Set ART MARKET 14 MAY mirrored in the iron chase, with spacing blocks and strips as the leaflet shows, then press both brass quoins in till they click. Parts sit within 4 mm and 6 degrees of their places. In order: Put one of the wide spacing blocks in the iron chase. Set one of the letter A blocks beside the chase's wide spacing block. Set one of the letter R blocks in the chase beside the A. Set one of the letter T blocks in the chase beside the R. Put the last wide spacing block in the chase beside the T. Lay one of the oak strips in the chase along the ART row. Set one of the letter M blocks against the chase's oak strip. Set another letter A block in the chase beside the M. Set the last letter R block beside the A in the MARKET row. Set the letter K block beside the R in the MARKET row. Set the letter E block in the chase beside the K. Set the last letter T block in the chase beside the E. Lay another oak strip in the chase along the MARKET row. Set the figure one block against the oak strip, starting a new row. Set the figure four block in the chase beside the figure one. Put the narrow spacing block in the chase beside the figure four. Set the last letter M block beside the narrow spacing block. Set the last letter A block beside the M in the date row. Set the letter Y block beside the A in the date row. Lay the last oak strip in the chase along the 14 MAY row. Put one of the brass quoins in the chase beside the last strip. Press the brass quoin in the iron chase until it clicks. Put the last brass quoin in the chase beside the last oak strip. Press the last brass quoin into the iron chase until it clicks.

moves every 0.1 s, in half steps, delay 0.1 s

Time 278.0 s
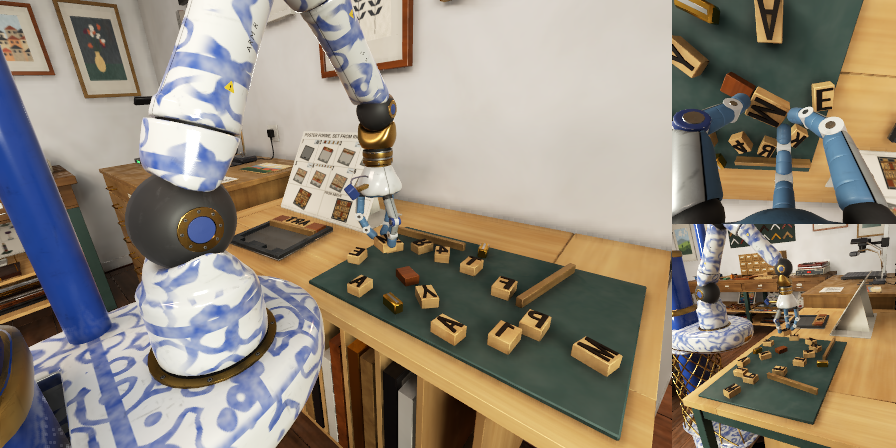C522 R517569411501600500474501597036t500450647i512507648m488507648e481453361

R424504590502550501500
R424504590502552501500
R424506590502552501500
R421508591502550501500
R422510590502550501500
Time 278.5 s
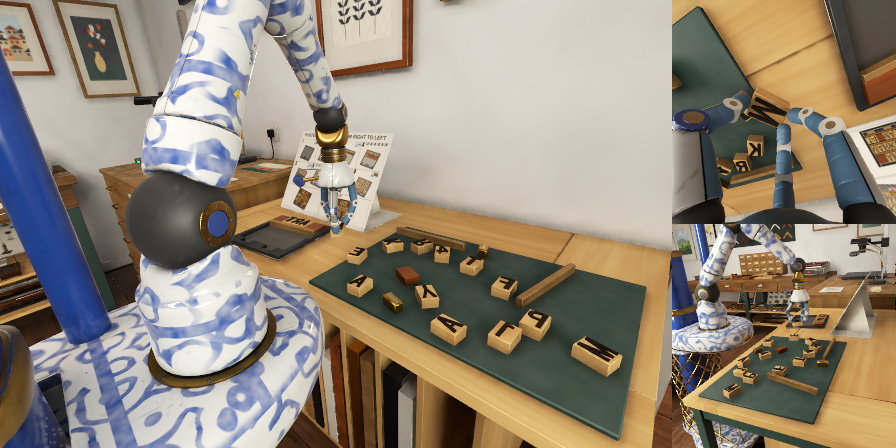C522 R496571437501600499523500597036t500450647i512507648m488507648e474457376

R425512589503550502500
R433514579503544502500
R445516565502538501500
R463516546502526501500
R479516529502516501500
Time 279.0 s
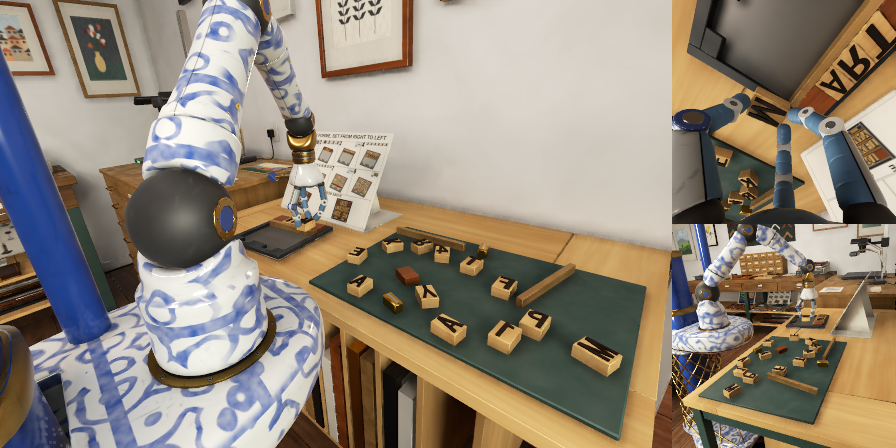C522 R477575460501600500561500579036t500450647i512507648m488507648e464468393

R490510513
hold
hold
hold
hold
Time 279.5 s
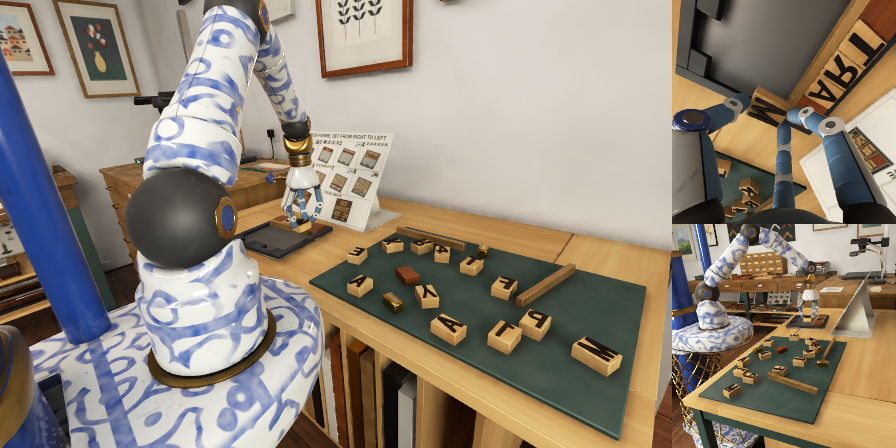C522 R476577461500600500564500577036t500450647i512507648m488507648e464469395

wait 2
R499510497507500492500
R496520495514500487500
R494520494517500486500
R496518495514500487500
R498516495509500491500
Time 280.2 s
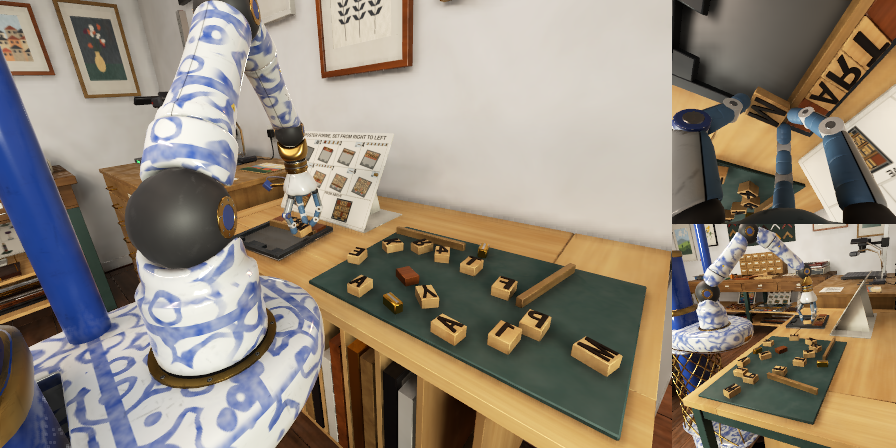C522 R475580461508599509563489576036t500449647i511506648m488507648e460467393

R501510498
R504504500
R505502503
hold
R503500499
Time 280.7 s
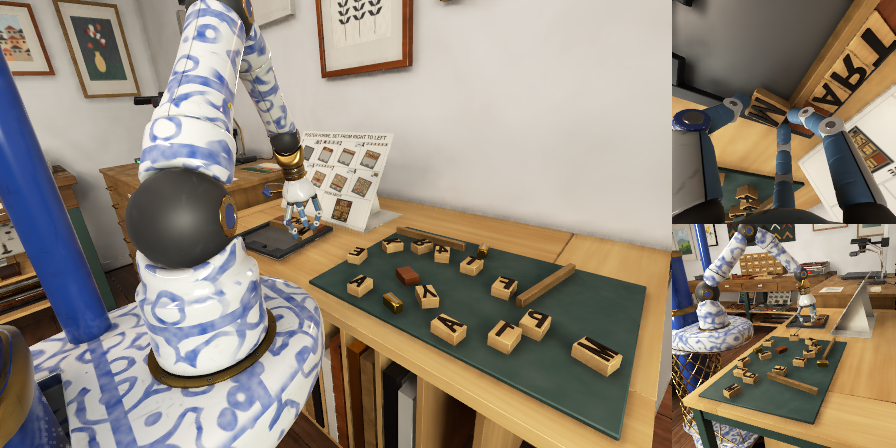C522 R476583461511599513563483576036t500449647i511506648m488507648e458467393

hold
R502500501
Rt500494500i499500500m500500501
Ri500501500m500501500
Rt500494500
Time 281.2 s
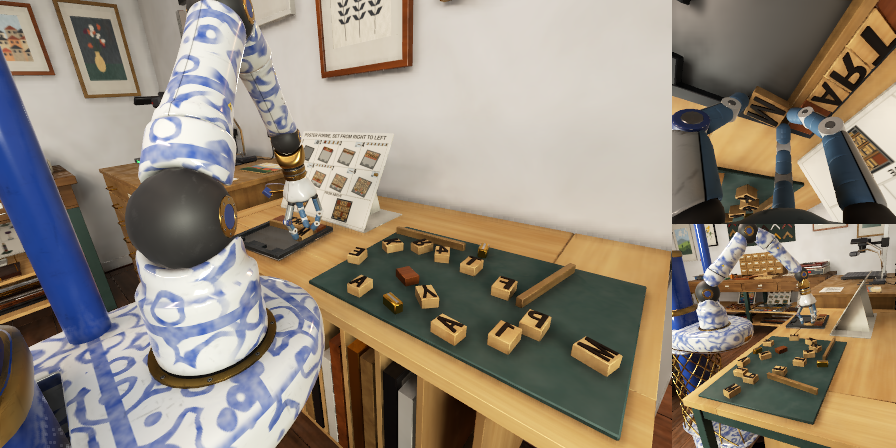C522 R476583461511599513563483576037t500446647i511506648m488506648e458467393

Rt500495500m499501500
Rt500497500i502501500m498501500
Rt500499500
Rt500501500i502501500m498501500
Ri502501500
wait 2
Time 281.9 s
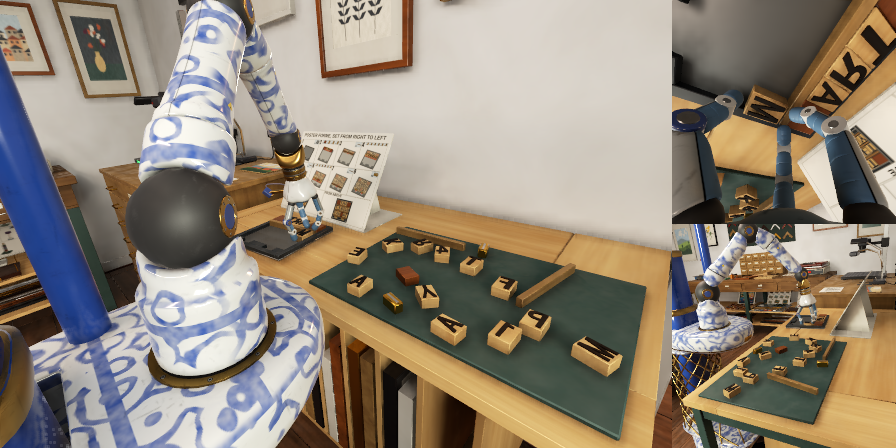C522 R476583461511599513563483576044t500441647i514508648m486508648e458467393

R500490500i500500499m500500499
R501480498
R502474497m501500499
R504474493498498499500
R511474481498494499500
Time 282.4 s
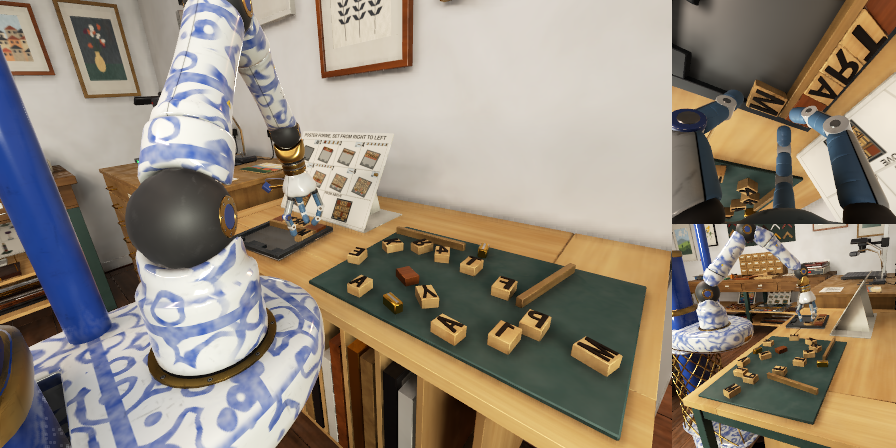C522 R477578460511599513563483576044t500442647i514508647m486508647e458465391

R519476467497488501500
R530478446496480500500
R541482427494474499500
R550486411494468499500
R555488402492464498500
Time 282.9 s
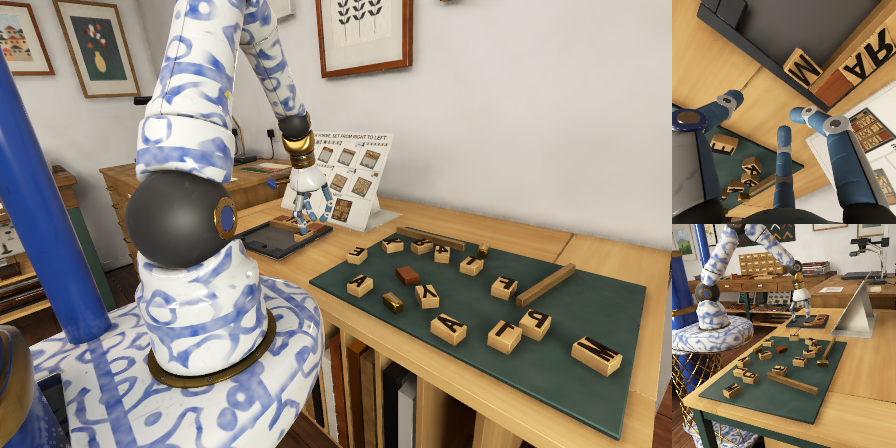C522 R484573446510599511548486587044t500442647i514508647m486508647e463458381

R558490397491462500500
R558492397491464500500
R558494397491464500500
R558496397491464500500
R557496399493464501500
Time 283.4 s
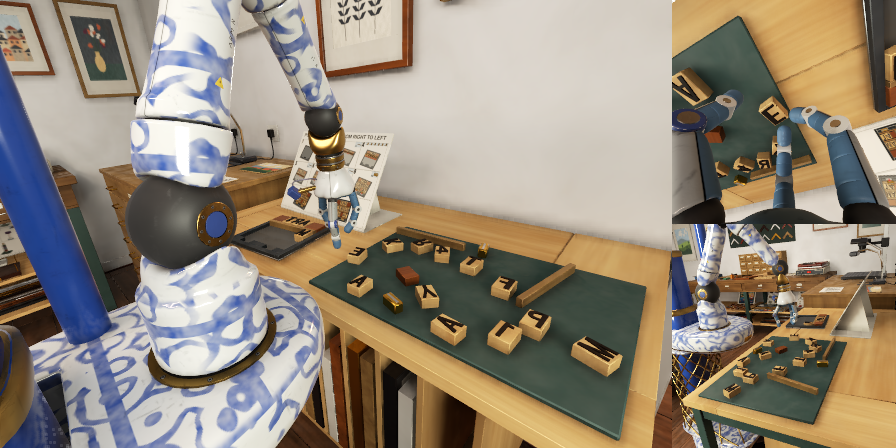C522 R500571417507599508514491599044t500442647i514508647m486508647e469450364

R557498399493462501500
R558500397493462501500
R559502398493464501500
R559502398493464501500
R558504397493462501500
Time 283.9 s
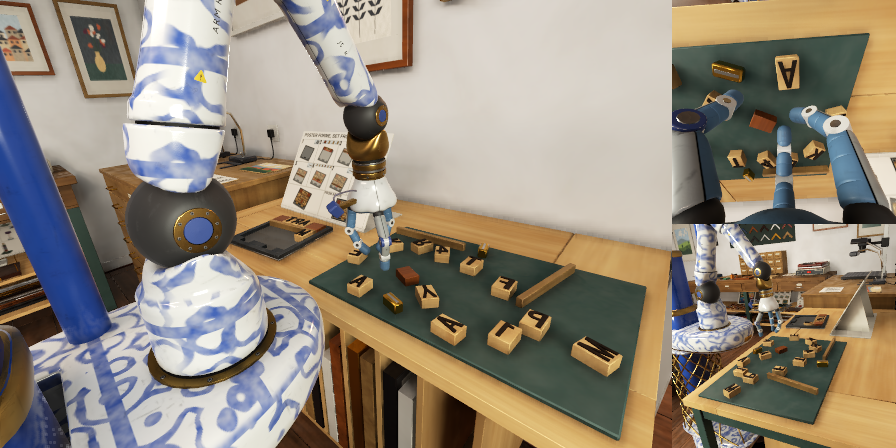C522 R515571389503600505478496598044t500442647i514508647m486508647e472448351

R558508397493462501500
R558510397493464501500
R553512410496468500500
R542514425496474500500
R529516448496482500500
